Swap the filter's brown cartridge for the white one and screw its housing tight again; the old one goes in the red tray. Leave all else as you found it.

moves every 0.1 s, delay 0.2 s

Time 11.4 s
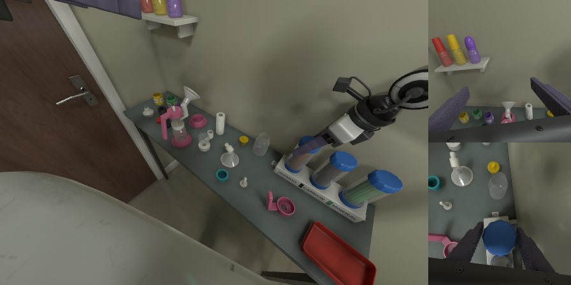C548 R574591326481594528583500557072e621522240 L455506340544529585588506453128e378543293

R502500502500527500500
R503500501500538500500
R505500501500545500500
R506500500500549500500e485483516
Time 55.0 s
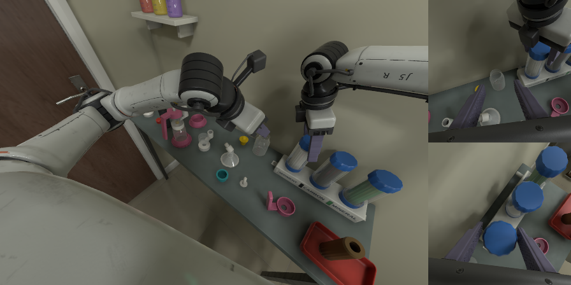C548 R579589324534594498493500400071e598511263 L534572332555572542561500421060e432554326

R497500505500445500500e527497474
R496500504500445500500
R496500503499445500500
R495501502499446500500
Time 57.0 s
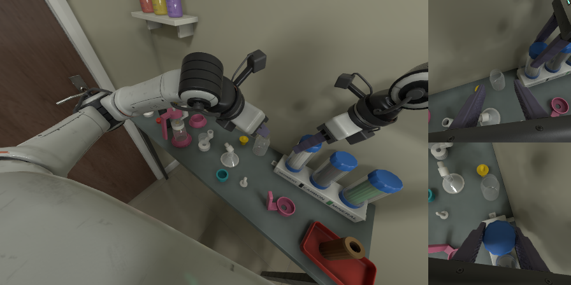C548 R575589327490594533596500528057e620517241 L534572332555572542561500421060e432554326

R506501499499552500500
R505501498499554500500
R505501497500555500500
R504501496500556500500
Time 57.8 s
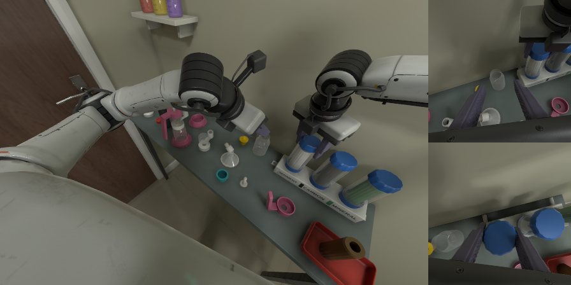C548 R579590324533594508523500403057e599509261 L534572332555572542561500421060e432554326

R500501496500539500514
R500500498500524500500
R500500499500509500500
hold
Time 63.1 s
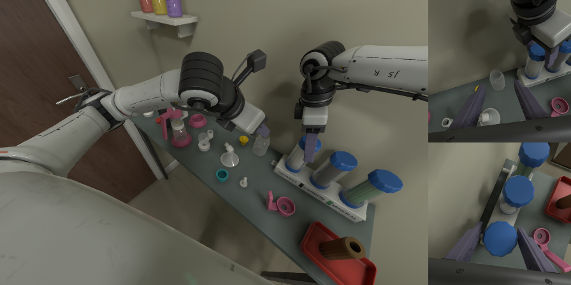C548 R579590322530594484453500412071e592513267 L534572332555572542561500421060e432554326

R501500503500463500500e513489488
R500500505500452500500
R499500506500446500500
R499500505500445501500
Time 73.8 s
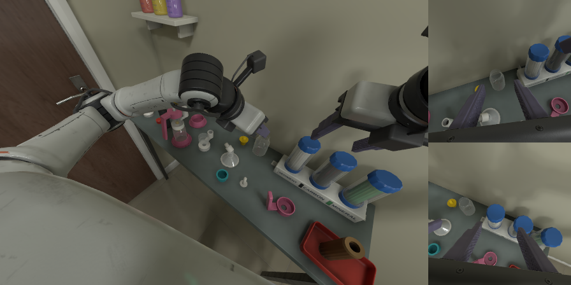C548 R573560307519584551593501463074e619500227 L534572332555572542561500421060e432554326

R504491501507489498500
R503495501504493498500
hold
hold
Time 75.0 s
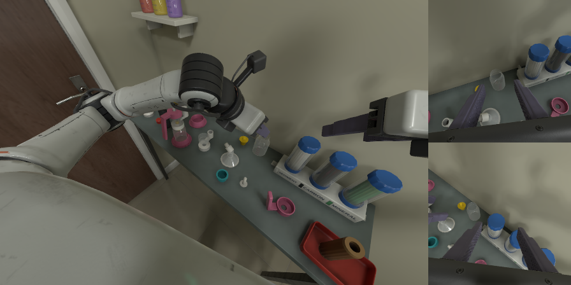C548 R575555308512577563598499481074e624505218 L534572332555572542561500421060e432554326

hold
hold
hold
hold
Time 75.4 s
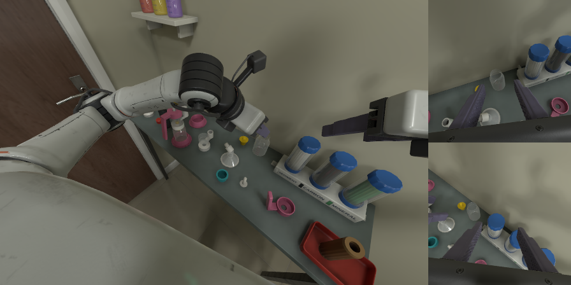C548 R575555308512577563598499481074e624505218 L534572332555572542561500421060e432554326

done
